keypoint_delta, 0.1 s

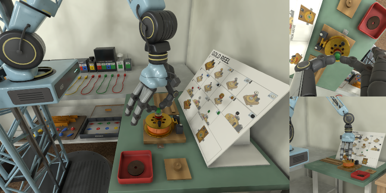R 37 308 472, 0 100 0, -90 0 -44, 10, tips 0 -18 157, 30 108 169, 0 15 160, -30 107 169. Camera 420, -2 47 88, 100 4 0

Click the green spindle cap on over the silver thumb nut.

R500506500491500496509500505t500502499i500508495m500496498r500508495
